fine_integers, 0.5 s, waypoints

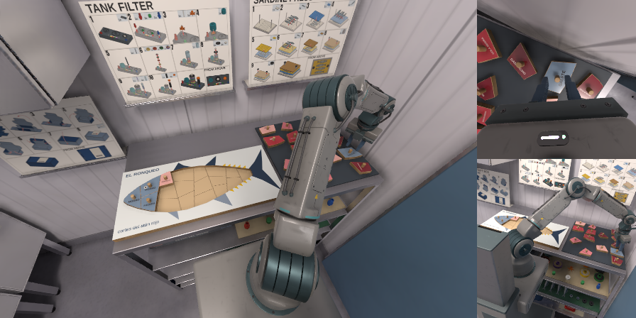R 411 -529 63, 6 -12 -99, -90 -43 0, 33. Base. Head -17 49. Camera -2 127 641, 63 -19 -75, -29 -96 0
41144,-52867,6262,25884,-16378,1728,3251,0,0,0,-2952,8497

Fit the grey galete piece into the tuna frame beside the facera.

41116,-52848,3788,25818,-16474,1709,0,-3,5,4,-2956,8496
